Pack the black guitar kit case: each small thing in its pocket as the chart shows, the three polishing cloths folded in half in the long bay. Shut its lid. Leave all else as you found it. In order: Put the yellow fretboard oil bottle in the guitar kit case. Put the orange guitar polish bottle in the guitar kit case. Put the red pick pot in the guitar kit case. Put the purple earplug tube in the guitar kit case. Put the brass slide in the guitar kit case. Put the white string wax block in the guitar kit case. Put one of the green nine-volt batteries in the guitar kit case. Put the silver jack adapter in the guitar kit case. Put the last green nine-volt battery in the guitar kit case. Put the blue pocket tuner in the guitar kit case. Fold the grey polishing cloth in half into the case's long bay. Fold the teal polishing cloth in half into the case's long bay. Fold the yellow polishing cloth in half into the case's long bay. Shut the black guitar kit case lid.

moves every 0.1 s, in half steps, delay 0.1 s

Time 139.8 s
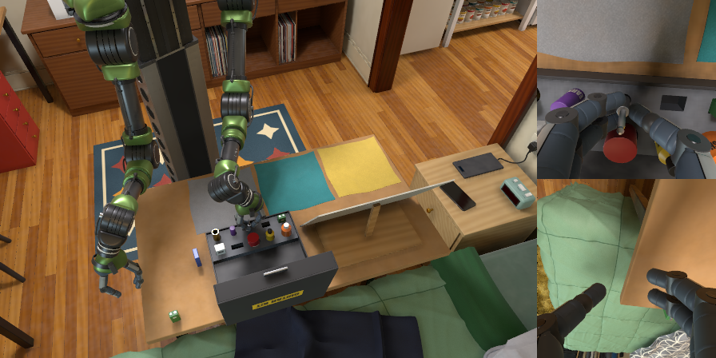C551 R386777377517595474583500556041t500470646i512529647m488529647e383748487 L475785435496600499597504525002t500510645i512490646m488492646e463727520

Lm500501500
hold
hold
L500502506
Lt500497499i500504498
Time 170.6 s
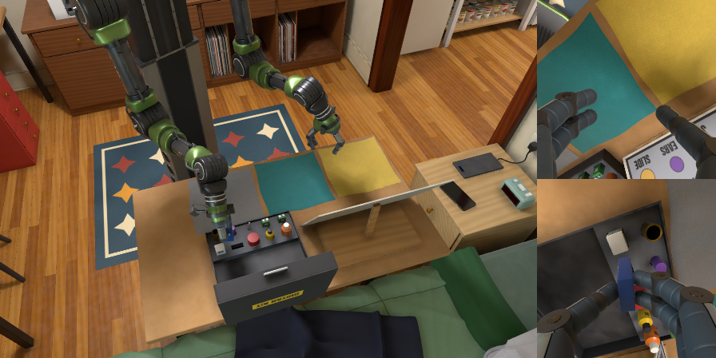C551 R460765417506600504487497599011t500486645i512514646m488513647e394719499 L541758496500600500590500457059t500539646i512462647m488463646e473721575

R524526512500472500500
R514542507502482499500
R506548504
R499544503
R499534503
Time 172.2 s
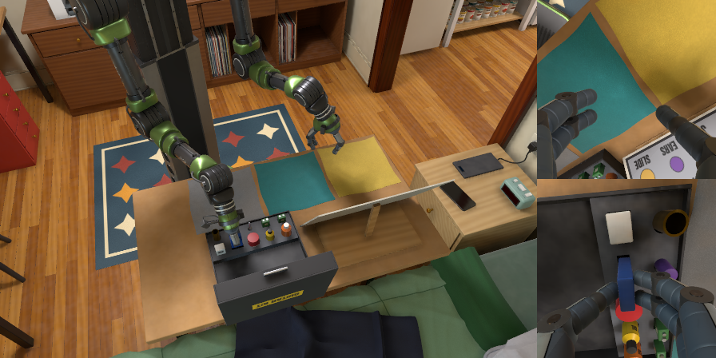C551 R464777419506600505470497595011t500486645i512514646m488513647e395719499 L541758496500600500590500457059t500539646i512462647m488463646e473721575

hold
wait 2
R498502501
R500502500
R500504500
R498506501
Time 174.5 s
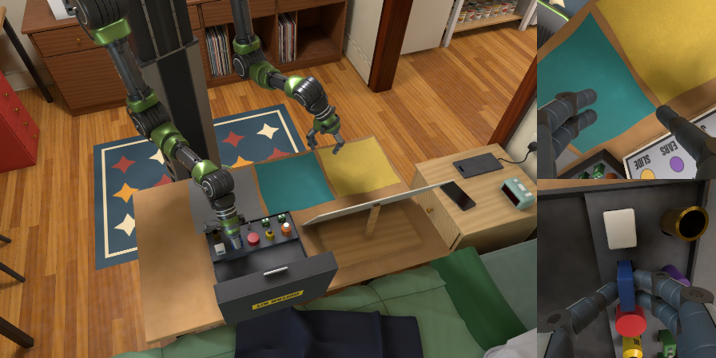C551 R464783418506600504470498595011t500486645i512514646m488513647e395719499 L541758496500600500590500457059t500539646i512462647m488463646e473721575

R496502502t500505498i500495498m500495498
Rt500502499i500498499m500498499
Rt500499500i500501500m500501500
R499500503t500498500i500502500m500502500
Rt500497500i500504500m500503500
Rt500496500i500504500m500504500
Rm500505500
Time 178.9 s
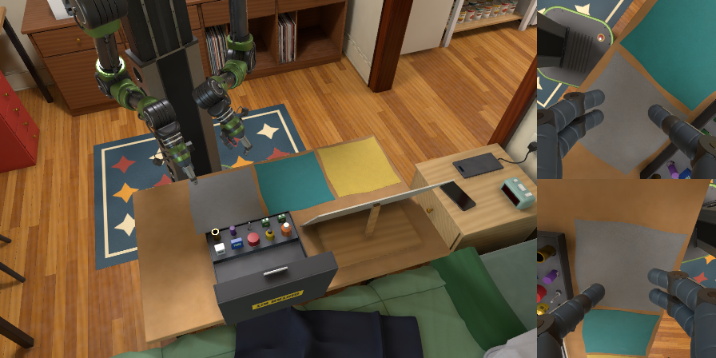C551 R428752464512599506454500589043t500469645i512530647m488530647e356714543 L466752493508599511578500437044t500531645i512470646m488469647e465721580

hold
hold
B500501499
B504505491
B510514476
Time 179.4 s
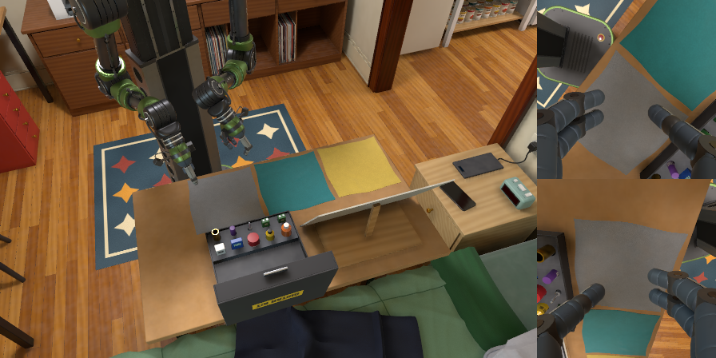C551 R428752464512599506455500589043t500469645i512530647m488530647e357714543 L466752492509599511577500436044t500531645i512470646m488469647e466721580

B518523459
R508502503500500500500 B524531445
L508502503 B529536436
B531539431
B530539431
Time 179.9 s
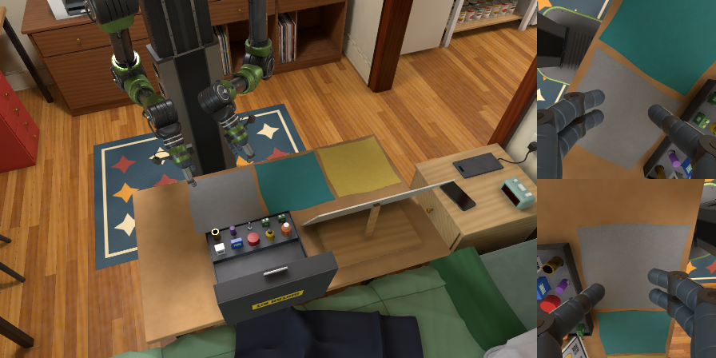C551 R429752462513599503474500596043t500469645i512530647m488530647e374714553 L472752482510599509563500422044t500531645i512470646m488469647e489721568

B528536436
B523530445
B518522459
B510513475
hold
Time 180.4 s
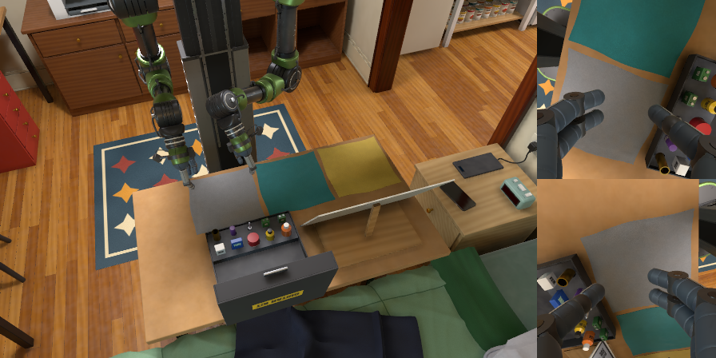C551 R429752460514599501491500600043t500469645i512530647m488530647e391713561 L474752472512599507548501412044t500531645i512470646m488469647e506721554

hold
hold
R497502503
hold
hold
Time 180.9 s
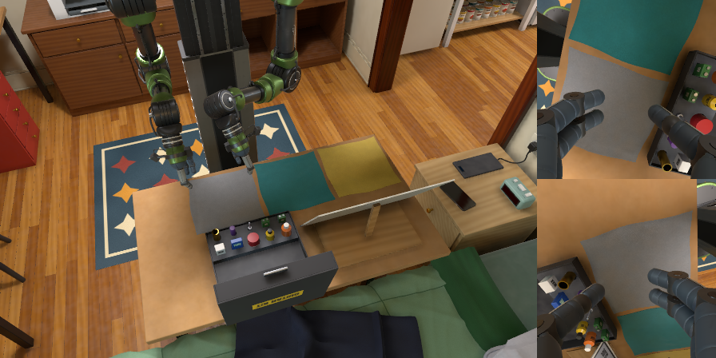C551 R427752460514599501491501600043t500469645i512530647m488530647e391714561 L473752473512599507548500412044t500531645i512470646m488469647e506721554

hold
hold
hold
R498514505 L499514507498500501500
R499530507500498504500 L499530507499502503500t500501500
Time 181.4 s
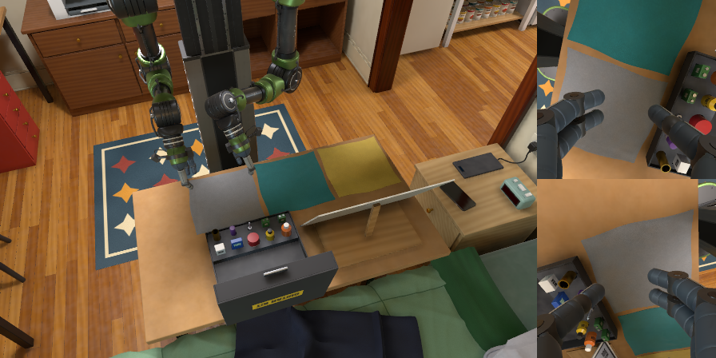C551 R427752460514599501491501600043t500469645i512530647m488530647e391713561 L473752472512599507548500412044t500531645i512470646m488469647e506721554

R498552512500496506500 L498552512498504505500
R497566514499496509500 L496566512497504508500
R496578517499496509500 L496578517498504510500
R494584518500496511500t500499500i500501500 L494584518498504510500
R495588519500496511500 L495586519496504510500
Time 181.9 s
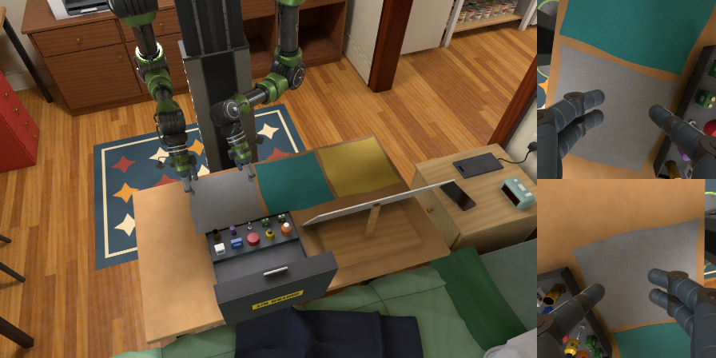C551 R427766462508600501489499599044t500469645i512530647m488530647e388712563 L473766475507600505545502411045t500532645i512470646m488469647e510721559

R494588518500496511500 L494588518496504510500
R496588517500494511500 L494590518496506510500
R496586517500494511500 L495588515496506510500
R499580513 L497580514
R498570510 L498570510
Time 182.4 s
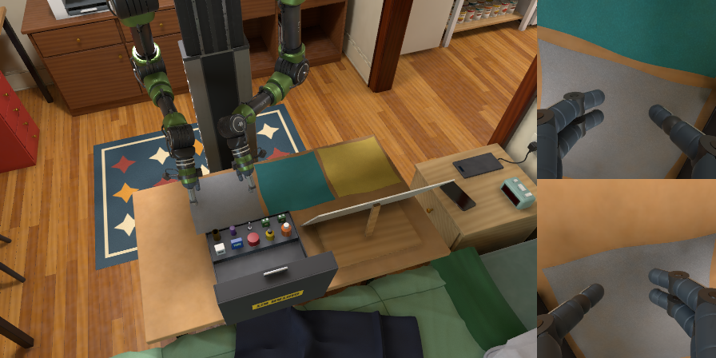C551 R426784465500600502485498599045t500468645i512530647m488530647e386713561 L472785478500600502542502409045t500532645i512470646m488469647e514721564

R499554507 L499554507
R500540504 L497540503
R501526502 L499526503
R501516502 L499516503
R501512502 L501510502
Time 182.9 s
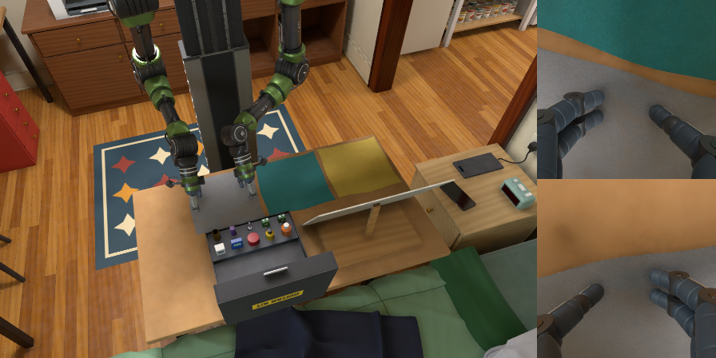C551 R425793466500600502485498599045t500468645i512530647m488530647e386713560 L471793478500600502542502409045t500532645i512470646m488469647e514721564

L499508503
R501506502 L499506503
L499506503
hold
R502504504
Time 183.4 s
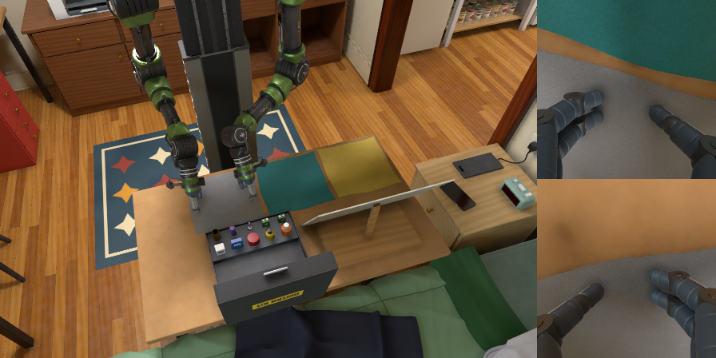C551 R425794466500600502485498599045t500468645i512530647m488530647e386713559 L471794478500600502542502409045t500532645i512470646m488469647e514721564

hold
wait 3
R499504503 L499504503
hold
hold
hold
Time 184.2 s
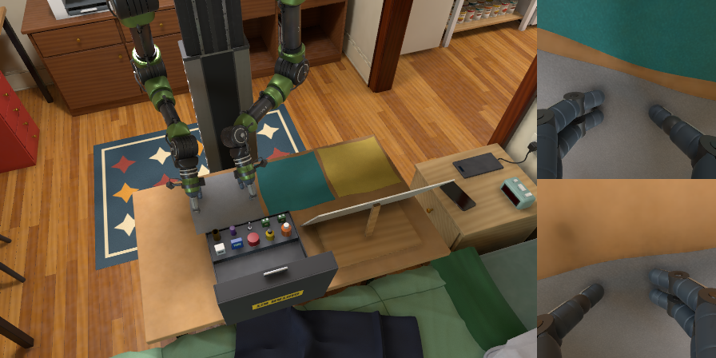C551 R425794466500600502485498599045t500468645i512530647m488530647e386713559 L471794478500600502542502409045t500531645i512470646m488469647e514721564

Rt500502500i500498500m500497500 Lt500498500i500501500m500503499
Rt500506499i500495499m500495499 Lt500495499i500504499m500506498
Rt500509498i500493498m500492498 Lt500491498i500507499m500508498
Ri500494499 Lt500491498i500507499m500507499
Rt500509498i500493499m500493498 L500502504t500489498i500508499m500508499
R502502504t500504500i500496500m500496500 Lt500504502i500498501m500497501
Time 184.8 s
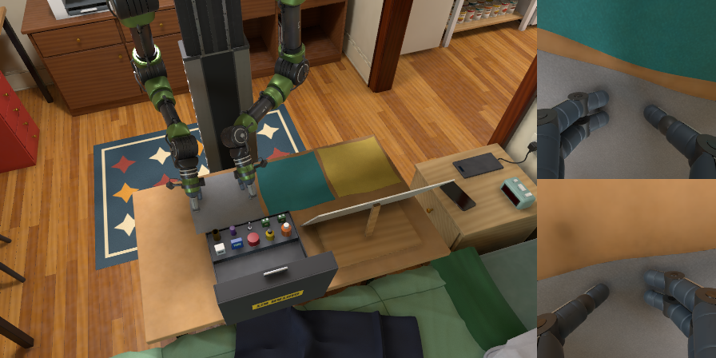C551 R425794466500600502485498599030t500476644i512524645m488523645e386713559 L471795478500600502542502409030t500523643i512476645m488477645e514721564

Rt500504500i500496500m500496500 Lt500504502i500498501m500497501
Rt500495502i500504501m500504501
Rm500505501 Lt500503501
Rt500496502i500502501m500503501 Lt500500501i500501500m500500501
Lt500495499i500504499m500504499
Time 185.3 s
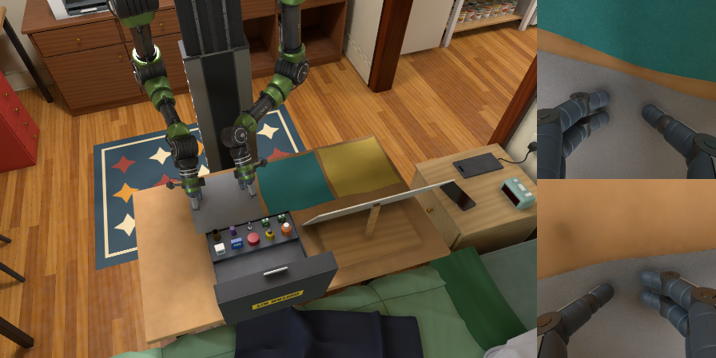C551 R425794466500600502485498599029t500477644i512524646m488523646e386713559 L471794478500600502542502409032t500524645i512475646m488476646e514721564

Rt500500501 Lt500499500i500501500m500501500
Rt500504499i500496499m500496499 Lt500494498i500505499m500505499
Rt500509497i500492498m500492498 Lt500501501i500499501m500499501
Rt500511496i500490497m500490497 Lt500496499i500503499m500504499
Rt500509497i500493498m500493498 Lt500490497i500508498m500508498
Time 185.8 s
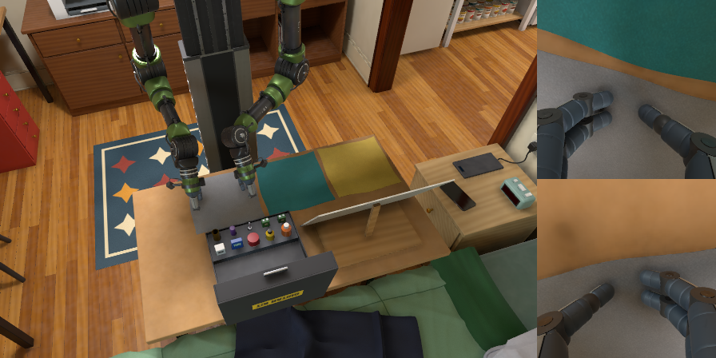C551 R425794466500600502485498599018t500483643i512519645m488519645e386713559 L471795478500600502542502409025t500521644i512478646m488478646e514721564

Rt500493503i500504502m500504502 Lt500488496i500510497m500510497
Rt500494503i500504502m500504502 Lt500486495i500512497m500512497
Rt500493503i500504502m500504502 Lt500491497m500508498
Rt500500501i500500501m500500501 Lt500508504i500494503m500495503
Rt500506498i500495499m500495499 Lt500512506i500493504m500493504
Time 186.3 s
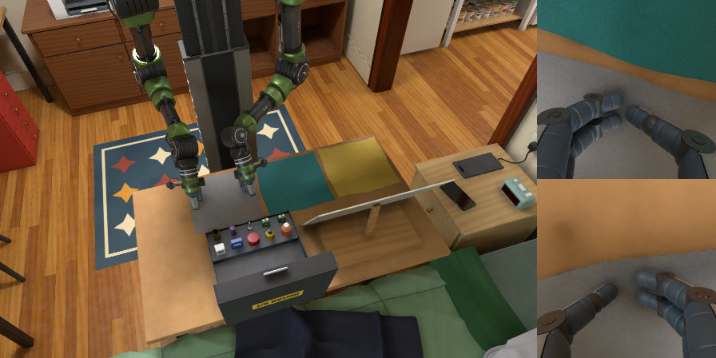C551 R425794466500600502485498599018t500483644i512518646m488518646e386713559 L471794478500600502542502409000t500505639i512491643m488491643e514721564

Rt500513495i500490496m500489496
Rt500513495i500489496m500489496 Lm500497501
Rt500511496i500490497m500490497 Lt500499500i500501500m500501500
Rt500505498 Lt500495498i500504498m500505498
Rt500488506i500507504m500507504 Lt500491497i500507498m500508498
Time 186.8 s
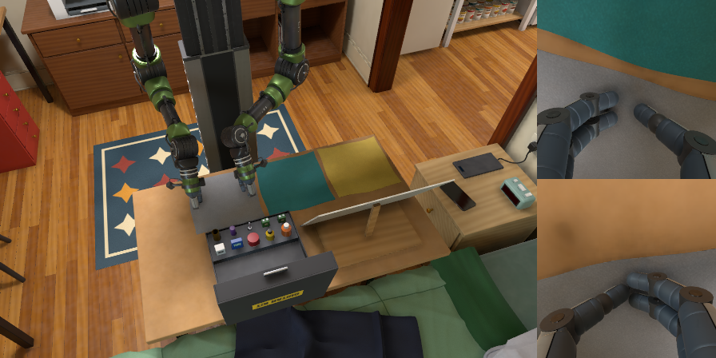C551 R425794466500600502485498599000t500496640i512508643m488508643e386713559 L471794478500600502542502409015t500516645i512484646m488484646e514721564

hold
Rt500495505i500502503m500502503 Lt500490496i500509497m500508497
Lt500486493i500512495m500511495
Rt500503501 Lt500503503i500500502m500500502
Rt500504500i500496500m500496500 Lt500505506i500497504
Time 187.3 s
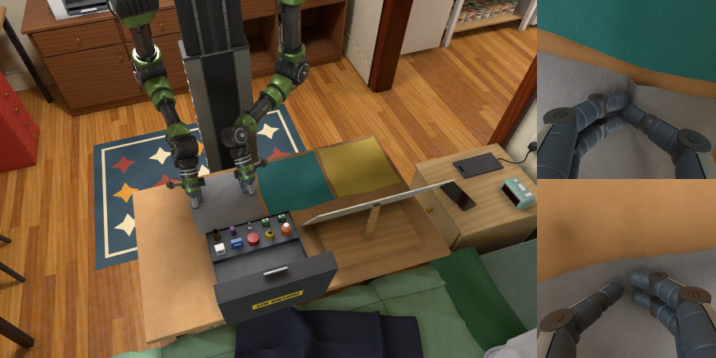C551 R425794466500600502485498599004t500489645i512510646m488510646e386713559 L471794478500600502542502409000t500503640i512495643m488495643e514721564

Rt500505500i500496500m500496500 Lt500505505i500498503m500498503
Rt500505500i500496500m500496500 Lt500500502i500502501m500502501
Rt500505500i500495500m500496500 Lt500497501i500504501m500503501
Rt500500499i500495500m500496500 Lt500496501m500504501
Rt500499499i500495500m500496500 Lt500496500i500505500m500504500
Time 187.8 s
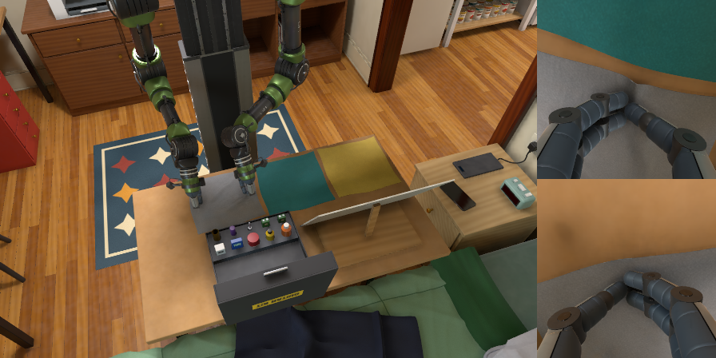C551 R426794465500600502485498599000t500493646i512505647m488505646e386713559 L471794478500600502542502409000t500506646i512494647m488494647e514721564

Ri500496500m500495500
Rt500509497i500495498m500496498 Lt500490495i500509496m500508496
Rt500517492i500490494m500491494 Lt500482490i500514493m500514493
Rt500523488i500486491m500487491 Lt500478487i500517491m500517491
Ri500486492
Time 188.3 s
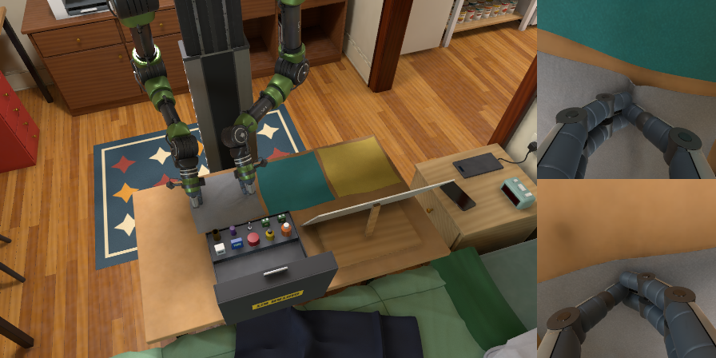C551 R425794466500600502485498599000t500496644i512501646m488502645e386713559 L471794478500600502542502409000t500503645i512498646m488498646e514721564

Rt500518490m500487493
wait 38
R501494502 L501496502
R501488502 L501488502
R501482502 L499482503
R502478504 L499478503
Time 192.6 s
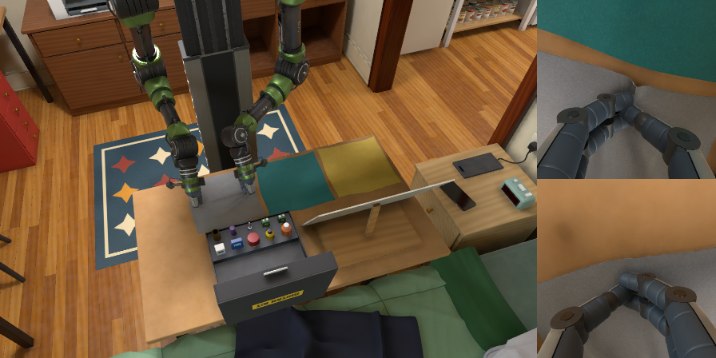C551 R425793466500600502485498599000t500498643i512501645m488501645e386713560 L472793478500600502542502409000t500502644i512498646m488498646e514721564

R502478504 L499478503
R500482504t500516491i500487493m500488494 L499480503
R499488503t500510495i500492496m500492497 L499488503t500502501i500499500m500499500
Rt500504498i500497498m500497499
Rt500498501i500502501m500502501 Lt500501500
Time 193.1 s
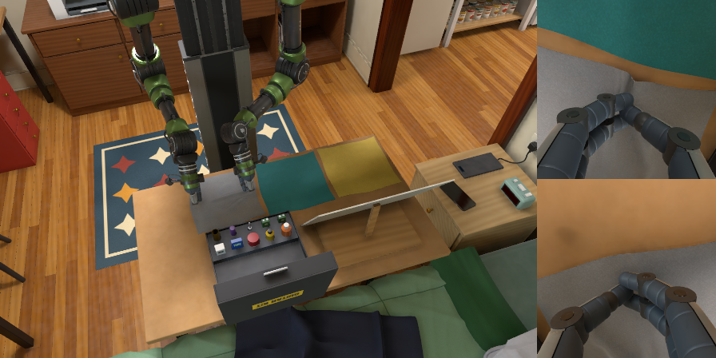C551 R425789466500600502485498599000t500498644i512502646m488502645e386713561 L471789478500600502542502409000t500503645i512497646m488497646e514721564

Ri500501500 Lt500498499i500502499m500502499
Rm500501500 Lt500499499i500501499m500501499
Lm500501500
Lt500499500
Lm500501500
Rt500500499
Lt500500499
Li500501500m500500499
hold
Lt500498499m500501499
hold
Rt500501500 Lt500506503i500493502m500493503
Lt500524508i500480506m500472507
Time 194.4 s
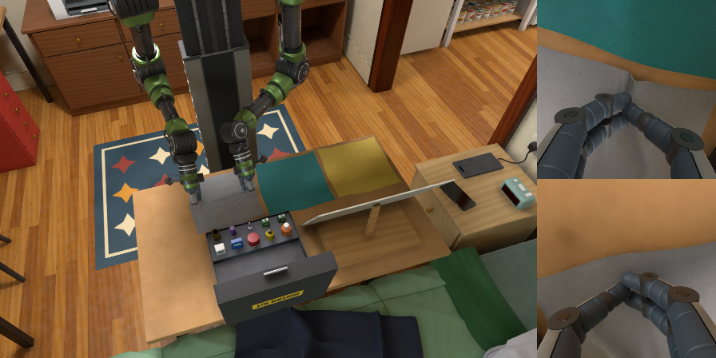C551 R425789466500600502485498599000t500495644i512503646m488504646e386713561 L471789478500600502542502409000t500504644i512496647m488496646e514721564

Lt500552507i500452506m500449506
Rm500499500 Lt500559500i500444500m500444500
Lt500540496i500458497
Lt500526493i500474495m500476494
Lt500513495i500483495m500485495
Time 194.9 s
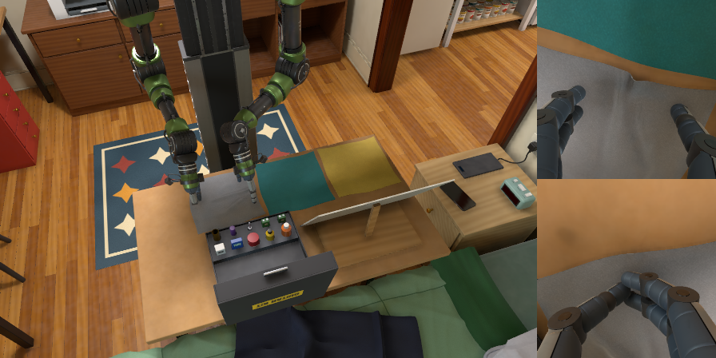C551 R425789466500600502485498599000t500495644i512503646m488504646e386713561 L471789478500600502542502409108t500564649i512440651m488437650e514721564

Lt500509497m500491497
hold
Rt500493503i500508503m500508503 Li500497499
Rt500475507i500528507m500521506
Rt500452507i500554505m500555505
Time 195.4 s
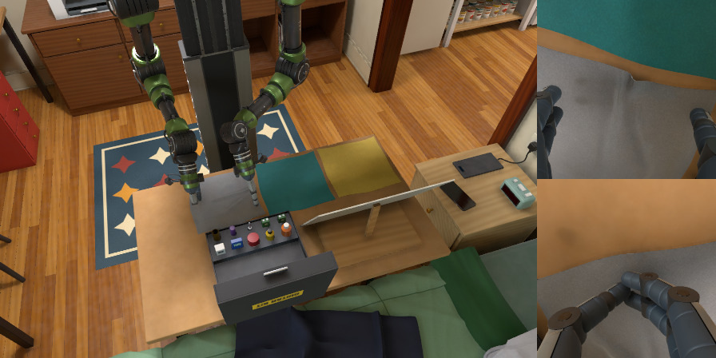C551 R425789466500600502485498599000t500492645i512507647m488507647e386713561 L471789478500600502542502409126t500575645i512427647m488427647e514721564

Rt500443501i500558500m500556501
Rt500453495i500538497
Rt500471493i500524494m500524494
Ri500513495m500515495
hold
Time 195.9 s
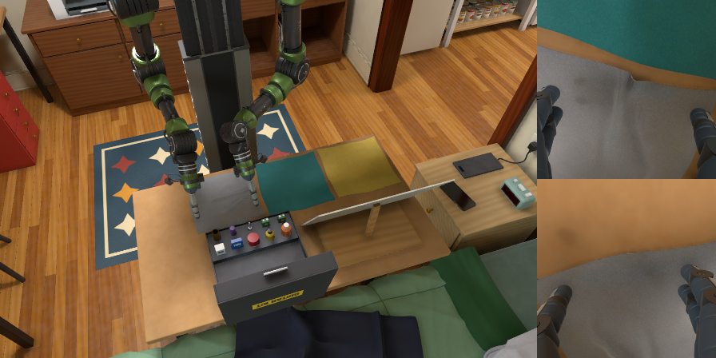C551 R425789466500600502485498599122t500428647i512567649m488567649e386713561 L471789478500600502542502409126t500575645i512426646m488426647e514721564

Rt500501499i500502498m500503498 Lt500497500i500502500m500502500
R503504503t500504501i500499500m500498500 L498504505t500495502i500504501m500503501
R503508503497500499500t500503500i500498500m500498500 L497508508497500499500t500498500i500502500m500502500
R505512502t500503501i500498500m500499500 L495512509t500498501i500502501
R505512502t500510503i500492502m500493502 L495512509t500491502i500507502m500506502
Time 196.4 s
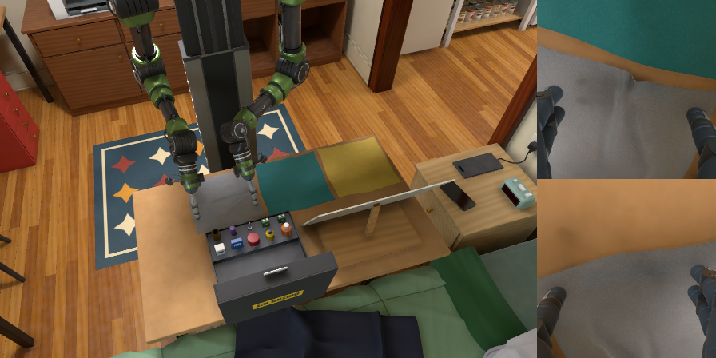C551 R426789466500600502485498599125t500429646i512571647m488571647e385713560 L471790478500600501542501409126t500572646i512429647m488429647e515721565

R505514502t500504500i500496500m500496500 L495512509t500497499i500504499m500503499
R503514503i500497499m500497499 L495512509t500495498m500503499
R503512503t500500498i500498499m500499499 L497512508t500500498i500501499m500501499
R503510501t500502499i500497499m500498499 L498512505t500497499i500504499m500503499
R501510502t500503500i500496500m500496500 L498510505t500495500i500505500m500504500
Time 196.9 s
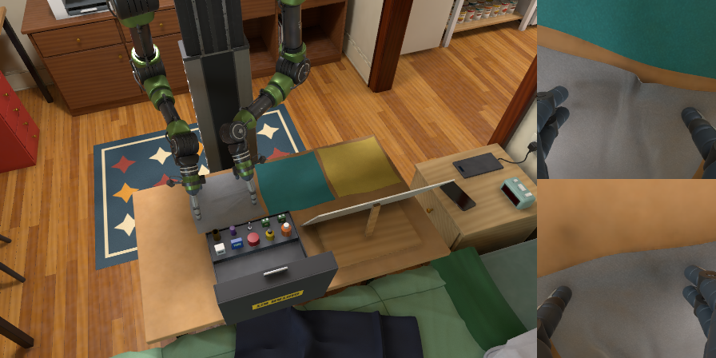C551 R426792466500600501485499599114t500434646i512565647m488566647e385713559 L470792480500600501542501409115t500566646i512434647m488433647e515721565

R501510502t500504500i500496500 L499510503i500505500m500504500
R501510502t500504500i500495500m500496500 L499508503t500495500i500504500m500505500
R501508502t500504500m500496500 L499508503
R502506504 L499508503t500499500i500501500m500501500
R502506504t500504500i500497500m500498500 Lt500494501i500505501m500504501
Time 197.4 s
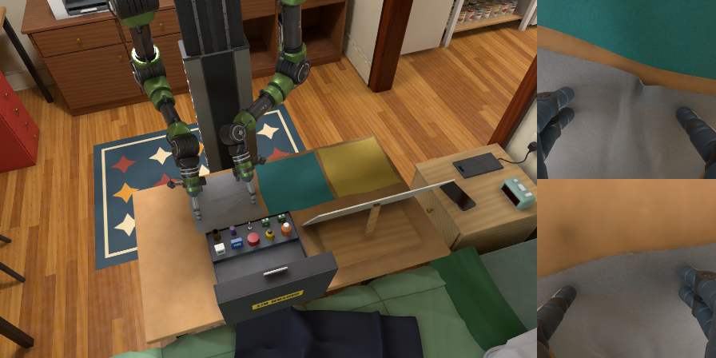C551 R426794465500600501485499599102t500440646i512559647m488560647e386713559 L470794480500600501542501409102t500559646i512441647m488440647e515721564

R502506504t500501500i500499500 L499506503t500499500i500501500m500502500
R499506503t500503500i500497500m500497500 Lt500501500
Rt500499500i500501500m500499500 L499504503
hold
hold
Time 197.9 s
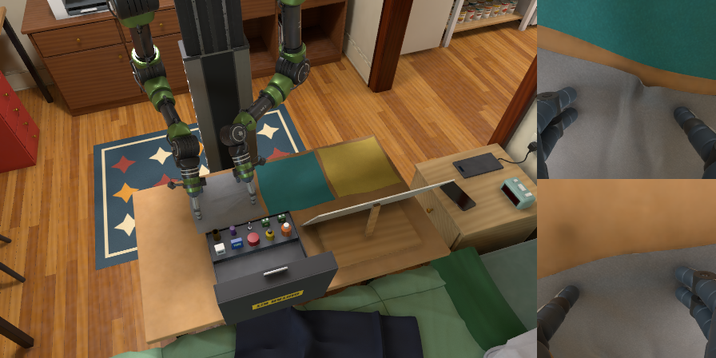C551 R426794465500600501485499599099t500442646i512558647m488558647e386713559 L470794480500600501542501409100t500559646i512442647m488442647e514721564

Rt500501500i500498500m500499500 Lt500499500i500501500m500501500
Rt500508501i500493501m500495501 Lt500493501i500506501m500505501
Rt500514501i500488501m500490501 Lt500499500i500502500m500501500
Rt500517501i500487501m500488501 Lt500492501i500506501m500506501
Rt500518499i500487500m500487500 Lt500500499i500500499m500500499
Rt500512499i500491499m500491499 Lt500491500i500507500m500507500
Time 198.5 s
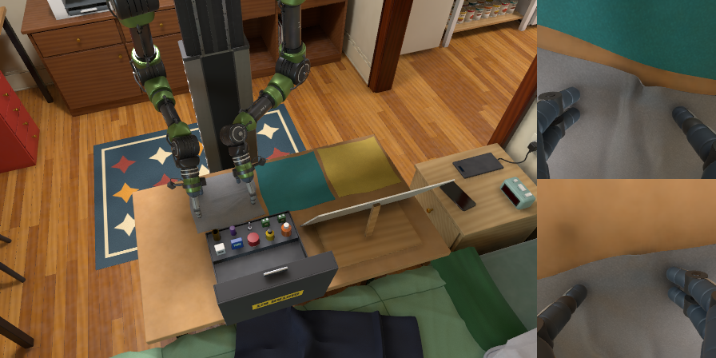C551 R427794465500600501485500599074t500455647i512545648m488547648e386713559 L470794480500600501542501409091t500555646i512447647m488446647e514721564

Ri500493499m500493499 Lt500482500i500513500m500513500
Rt500506499i500493499m500492499 Lt500482500i500514500m500513500
Rt500504499m500495499 Lt500488499
Rt500497500i500503500m500502500 Lt500492498i500508499m500508499
Rt500488500i500511500m500511500 Lt500494499i500507499m500508499
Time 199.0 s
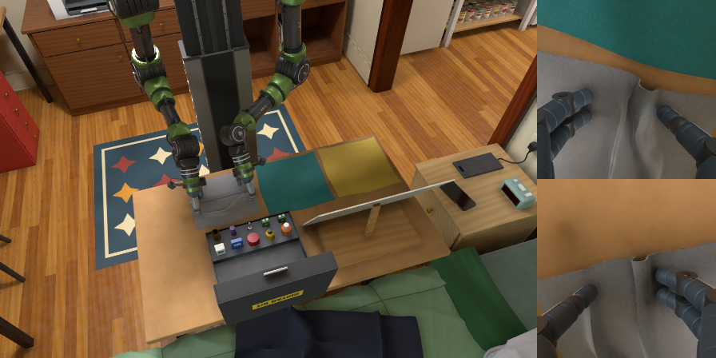C551 R426794465500600501485499599058t500462645i512537646m488538646e386713559 L470794480500600501542501409063t500539646i512460647m488457647e514721564

Rt500485500i500514500m500514500 Lt500497500
Rt500485500 Lt500498500i500504500m500505500
Rt500488500 Li500503500
Rt500492500i500503500m500502500 Lt500499500
Rt500494500
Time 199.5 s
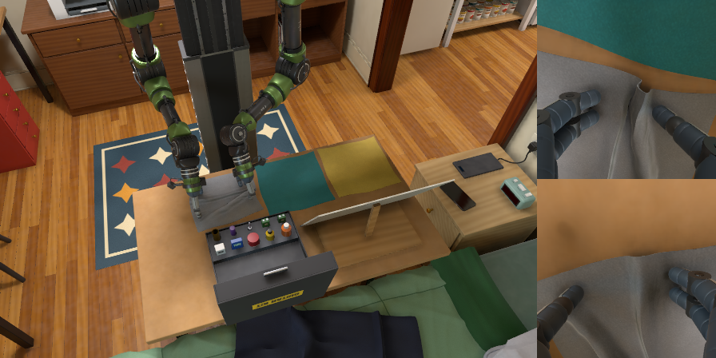C551 R426794466500600501485499599089t500445646i512551647m488552646e386713559 L470794480500600501542501409052t500535645i512467646m488465646e514721564

Rt500501500i500498500m500498500 Lt500500501i500500501
Rt500511500i500492500m500493500 Lt500506501i500493501m500495501
Rt500520500i500486500m500486500 Lt500513501i500486501m500488501
Rt500524499i500483500m500483500 Lt500516500i500484500m500485500
Rt500517498i500487499m500487499 Lt500514499i500485499m500486499
Rt500511498i500490499m500490499 Lt500510499i500488499m500488499
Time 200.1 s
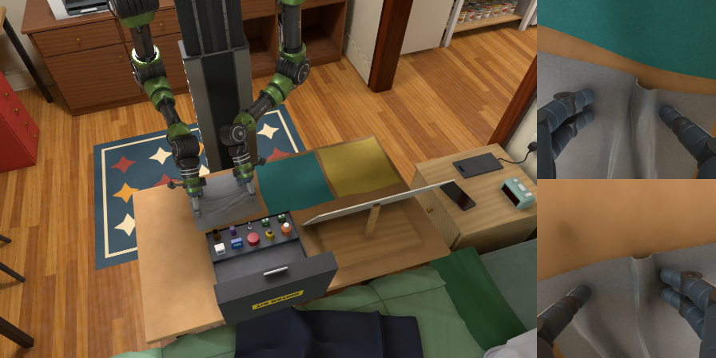C551 R426794465500600501485499599058t500462645i512537647m488538647e386713559 L470794480500600501542501409075t500547646i512455647m488455647e514721564

Rt500507499i500492499m500492499 Lt500507499m500493499
Rt500503500m500495500 Li500499500m500499500
Ri500496500 Lt500501500
Rt500500501m500498501 Lt500493501i500505501m500505501
Lt500487501i500509501m500509501
